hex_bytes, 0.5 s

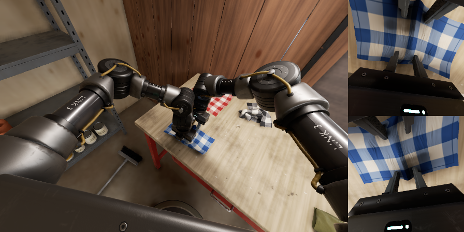R 112 610 424, -9 99 -11, -79 0 61, 36. L 54 610 349, 9 99 11, 79 0 -61, 37. Base. Camera 1446, 0 77 64, 100 0 0

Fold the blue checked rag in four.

8088058007F67FF7FEB538018027F48048067FBB58800800800
